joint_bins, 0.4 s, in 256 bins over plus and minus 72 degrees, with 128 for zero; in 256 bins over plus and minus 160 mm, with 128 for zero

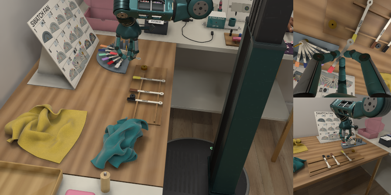R joints -11 3 89 -38 -106 -75, 379 -8 95, 0 1 -100, 18 98 1, 11, tips 0 -15 153, 12 7 151, -11 7 152. Torso joints 834. Base. Camera 196 1151 766, 6 -80 -60, -99 -13 7

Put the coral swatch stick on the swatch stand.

157 143 110 126 138 119 0 128 128 128 128 127 128 128 128 128 128 128 128 128
